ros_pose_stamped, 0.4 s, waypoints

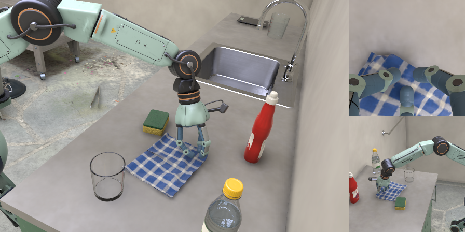R 633 252 944, 36 -18 -91, -8 -98 16, 18, tips 0 -17 146, 15 8 147, -15 9 147. Camera 759 -344 1469, -28 78 -56, 91 40 11
pose: {position: {x: 0.6326, y: 0.2515, z: 0.9442}, orientation: {x: 0.978, y: -0.023, z: 0.188, w: 0.085}}
gripper: {position: 0.0183}
thumb: {thumb_x: 0.0000, thumb_y: -0.0172, thumb_z: 0.1463}
index: {index_x: 0.0150, index_y: 0.0085, index_z: 0.1465}
middle: {middle_x: -0.0147, middle_y: 0.0086, middle_z: 0.1467}

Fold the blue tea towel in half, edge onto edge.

pose: {position: {x: 0.6325, y: 0.2516, z: 0.9305}, orientation: {x: 0.978, y: -0.023, z: 0.188, w: 0.085}}
gripper: {position: 0.0185}
thumb: {thumb_x: 0.0000, thumb_y: -0.0173, thumb_z: 0.1463}
index: {index_x: 0.0152, index_y: 0.0086, index_z: 0.1470}
middle: {middle_x: -0.0147, middle_y: 0.0091, middle_z: 0.1470}
